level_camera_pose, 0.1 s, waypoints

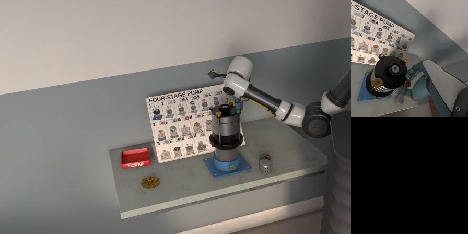R 196 598 1309, -1 100 0, 23 0 97, 28, tips 15 26 125, 23 68 126, 6 68 125, -10 40 66, -21 39 60. Base. Camera 880, -4 43 90, 100 9 0
R549650577499600500523500597028t500500500i500500500m500500500r500500500l500500500 B500500500

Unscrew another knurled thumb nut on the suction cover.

R549649577500600500521500598027m499499499 B500501500
